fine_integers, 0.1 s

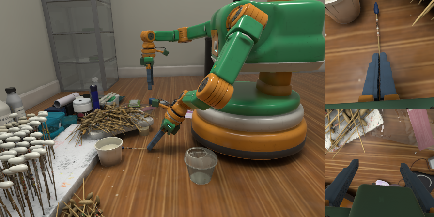R 397 -227 180, 0 -1 -100, 0 -100 1, 80. L 371 103 21, 60 -3 -80, -5 -100 0, 2. Camera 268 829 428, 7 -94 -33, -100 -6 -4
39653,-22703,17959,31350,7,6,8000,37088,10282,2144,29617,-813,9958,170

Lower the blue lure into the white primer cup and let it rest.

39648,-22714,17953,31339,7,7,8000,37093,10281,3527,29624,-807,9974,13
